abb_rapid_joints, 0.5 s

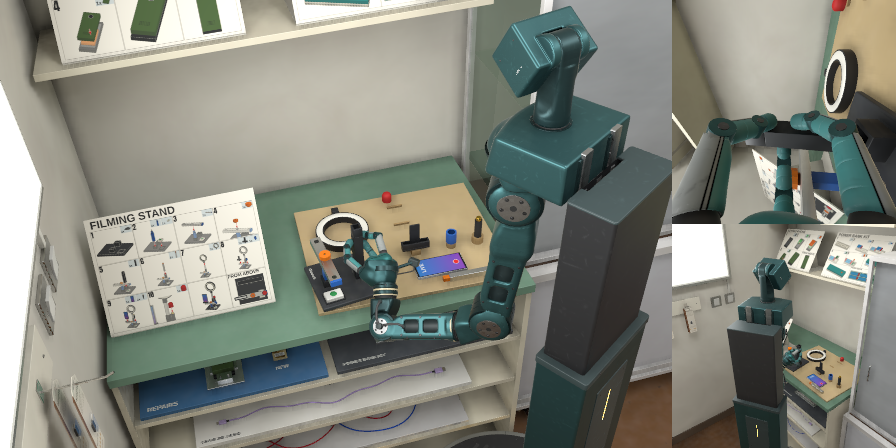R joints -27 -1 75 -131 -88 -28, 511 -2 138, 91 -40 9, 27 43 -86, 26, tips 0 -19 150, 16 9 150, -23 13 152. Torso joints 672. Base. Camera -513 991 1375, 58 -51 -64, -71 -70 -7
MoveAbsJ [-26.7,-1.5,75.3,-130.9,-88.4,-28.3], vmax, fine, tool0;
g_MoveTo 25.6;
Set_thumb [0.0,-18.6,150.3];
Set_index [15.6,9.0,149.9];
Set_middle [-23.1,13.4,152.5];
Set_torso [671.6];
Set_base [0.0,0.0,0.0];

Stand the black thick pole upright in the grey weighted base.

MoveAbsJ [-27.0,-1.0,72.2,-131.7,-90.5,-25.9], vmax, fine, tool0;
g_MoveTo 10.8;
Set_thumb [0.0,-15.1,149.5];
Set_index [11.1,6.5,148.0];
Set_middle [-10.2,5.4,147.5];
